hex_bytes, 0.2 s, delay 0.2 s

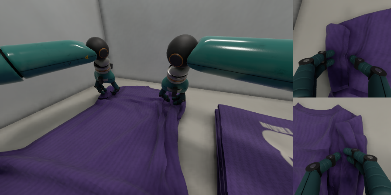R 109 227 371, 10 87 49, 98 0 -21, 10, tips 0 -12 145, 12 11 147, -12 18 149. L -203 237 470, -15 91 39, 97 20 -11, 35, tips 0 26 145, 12 -26 147, -12 -26 147. Base. Head 10 30. Camera 260, 0 50 87, 100 0 0

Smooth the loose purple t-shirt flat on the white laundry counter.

8387E276E800800800E928007E97FF8008108058007987DA800800800800800800BC0800801813800800800800800800800800800800800
